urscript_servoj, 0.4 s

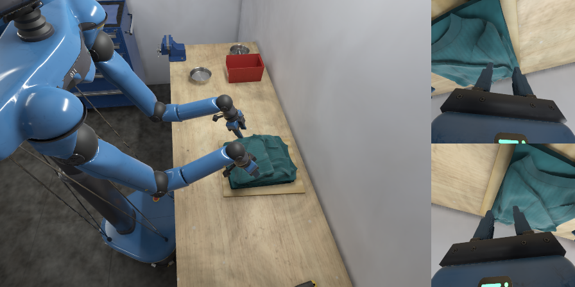R joints -9 20 93 -1 -86 -22, 640 -126 1043, 45 6 -89, -48 86 -18, 42. L joints -12 21 92 -2 -86 -19, 638 102 1042, 44 -5 -90, 47 86 18, 43. Torso joints 817. Base. Camera 373 -624 1991, 11 57 -81, 99 -14 3
servoj([-0.1654, 0.3477, 1.6219, -0.0144, -1.4969, -0.3875]) # right
rq_move(141) # right
servoj([-0.2179, 0.3620, 1.6035, -0.0429, -1.5085, -0.3269]) # left
rq_move(140) # left
set_torso([0.817])
set_base([0.000, 0.000, 0.0000])

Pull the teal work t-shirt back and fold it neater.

servoj([-0.1638, 0.3460, 1.5815, -0.0142, -1.4627, -0.1287]) # right
servoj([-0.2159, 0.3617, 1.5621, -0.0398, -1.4684, -0.0783]) # left
